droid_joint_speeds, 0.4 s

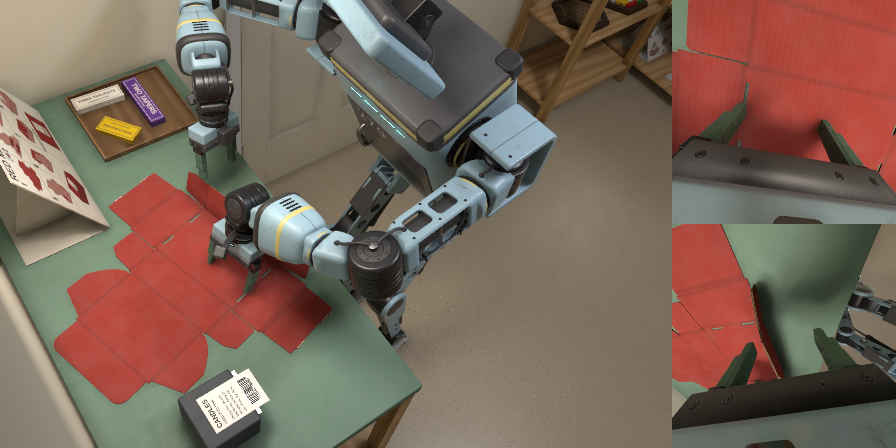R joints 117 62 -97 128 -92 72 -37, 413 -220 923, 9 21 -97, -97 -22 -14, 80. L joints 111 8 -103 88 -110 77 -84, 522 -8 837, 26 6 -96, 20 -98 0, 100. Torso joints 416. Base. Camera 934 648 2128, -43 -39 -81, -77 63 11

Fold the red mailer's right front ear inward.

[-0.30, 0.34, -0.10, 0.13, -0.23, -0.34, -0.22, 0.27, 0.00, 0.00, 0.00, 0.00, 0.00, 0.00, 0.00, 0.09, -0.001, 0.000, 0.000, 0.000]
